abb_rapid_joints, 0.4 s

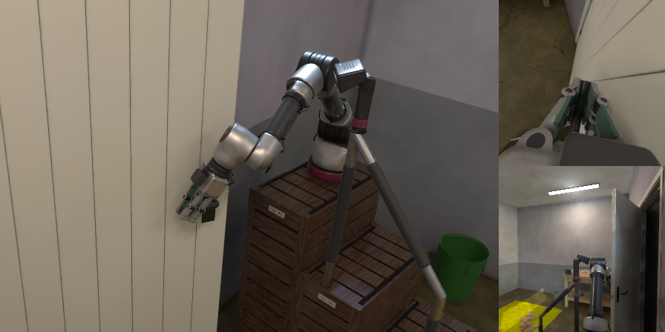R joints -104 42 77 -32 47 56, 229 690 1014, 30 39 -87, 90 -42 12, 15. Camera -727 1610 1882, 56 -68 -47, -74 -67 9
MoveAbsJ [-103.9,41.6,76.6,-31.7,47.0,55.9], vmax, fine, tool0;
g_MoveTo 15.1;

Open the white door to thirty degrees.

MoveAbsJ [-103.8,41.3,76.9,-31.6,46.5,55.6], vmax, fine, tool0;
g_MoveTo 52.6;
